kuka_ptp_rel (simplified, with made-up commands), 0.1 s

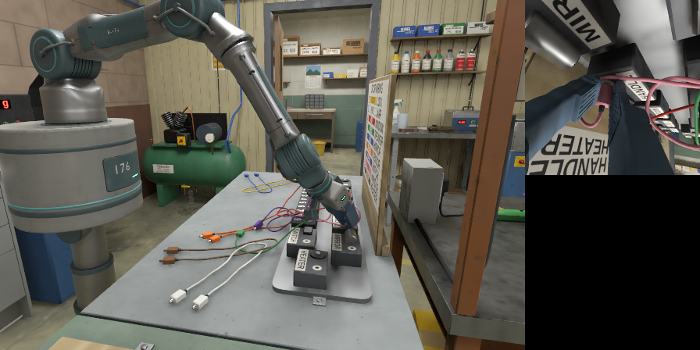R joints 9 75 73 81 36 -124, 768 27 923, 44 52 -74, -72 69 6, 16. Torso joints 411. Base. Camera 735 -749 1237, -22 94 -25, 97 22 -2

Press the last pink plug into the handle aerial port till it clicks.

PTP_REL {A1 0.00, A2 -0.14, A3 0.11, A4 -0.09, A5 0.01, A6 0.11}
GRIP(30.7)
